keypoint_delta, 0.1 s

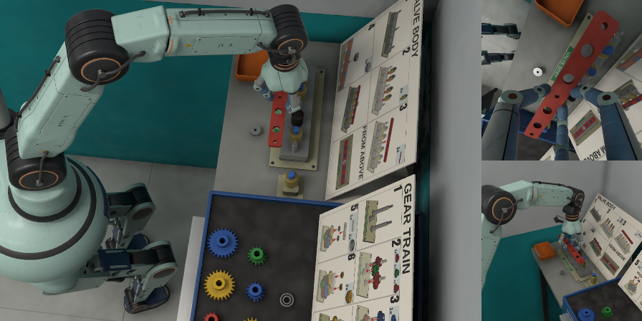R 43 1326 743, 1 100 0, 99 -1 -12, 32, tips 0 -28 147, 19 13 145, -18 12 145. Base. Camera 1458, -4 91 41, 100 4 0

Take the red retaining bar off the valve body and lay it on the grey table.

R460517484513500499485500502t500516494i498488497m502489497
